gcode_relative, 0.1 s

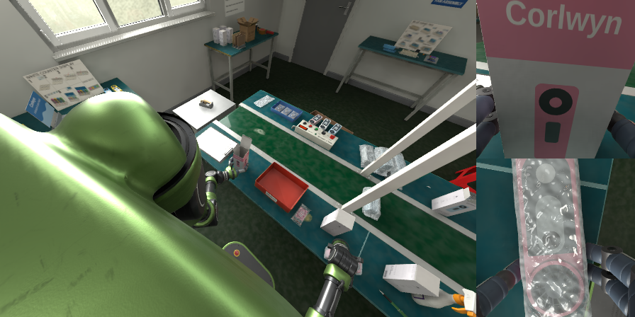R 457 -250 33, 9 -29 -95, -95 -30 0, 53, tips 0 -36 146, 12 34 147, -12 34 147. L 519 453 66, 96 21 -17, 21 -98 0, 77, tips 0 47 146, 12 -47 147, -12 -47 147. Base. Camera 84 52 946, 41 40 -82, 70 -71 0

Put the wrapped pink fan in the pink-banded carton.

T1 G91 G1 X0.0 Y0.0 Z0.0 A0.0 B0.0 C0.0 S36.0
T1 M100 (thumb) 0.0 5.5 -2.3
T1 M100 (index) 0.0 -4.4 -1.1
T1 M100 (middle) 0.0 -4.4 -1.2
T2 G91 G1 X0.0 Y0.0 Z0.0 A0.0 B0.0 C0.0 S69.0
T2 M100 (thumb) 0.0 -2.1 0.0
T2 M100 (index) 0.0 1.4 0.0
T2 M100 (middle) 0.0 1.4 0.0
